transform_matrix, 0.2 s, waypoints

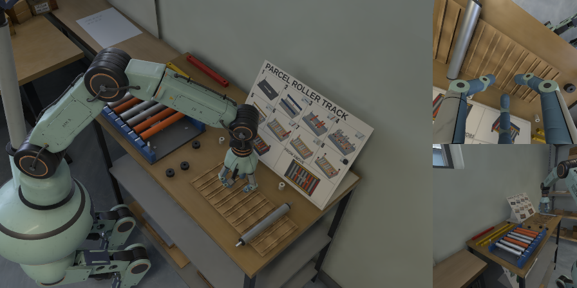R 462 -286 97, -1 0 -100, -26 97 0, 40, tips 0 -28 147, 24 14 147, -24 14 146. Base. Camera 83 -930 1108, 28 60 -75, 90 -43 0
matrix: -0.966 -0.259 -0.008 0.462 -0.259 0.966 -0.001 -0.286 0.008 0.001 -1.000 0.097; gripper: 0.040; thumb: 0.000 -0.028 0.147; index: 0.024 0.014 0.147; middle: -0.024 0.014 0.146
base: 0.000 0.000 0.000

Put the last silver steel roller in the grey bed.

matrix: -0.966 -0.258 -0.005 0.478 -0.258 0.966 -0.009 -0.345 0.007 -0.007 -1.000 0.082; index: 0.024 0.015 0.147
